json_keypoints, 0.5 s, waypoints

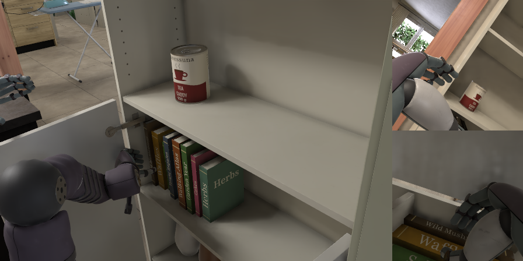R 649 -207 115, 80 -41 -43, 46 89 0, 39, tips 15 16 140, 21 69 140, 4 71 140, -12 73 136, -28 76 121. L 501 56 422, -13 -99 -4, -90 14 -42, 114, tips 15 24 137, 21 -109 141, 4 -109 141, -13 -110 136, -28 -111 118. Camera -274 -501 753, 87 12 -48, 10 -99 -7
{"right": {"points": [553.2, -157.5, 167.6, 635.5, -233.5, 115.5, 662.8, -181.0, 115.5], "thumb": [15.2, 15.9, 139.7], "index": [20.9, 69.3, 140.3], "middle": [3.8, 70.9, 140.2], "ring": [-12.2, 72.8, 136.1], "little": [-27.8, 75.8, 120.7]}, "left": {"points": [516.7, 174.5, 426.5, 440.8, 64.9, 393.2, 561.0, 46.5, 449.9], "thumb": [15.0, 24.4, 137.4], "index": [21.1, -109.3, 140.6], "middle": [4.0, -109.3, 140.5], "ring": [-12.5, -110.0, 135.9], "little": [-28.0, -111.1, 118.1]}}

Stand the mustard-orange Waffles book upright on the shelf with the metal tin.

{"right": {"points": [572.3, -166.0, 165.4, 652.1, -246.8, 115.0, 683.4, -190.2, 115.2], "thumb": [15.2, 11.7, 139.6], "index": [20.8, 72.1, 140.8], "middle": [3.9, 72.0, 140.8], "ring": [-12.2, 72.7, 136.2], "little": [-27.8, 75.6, 120.7]}, "left": {"points": [516.7, 174.4, 426.5, 440.8, 64.8, 393.0, 561.0, 46.4, 449.9]}}
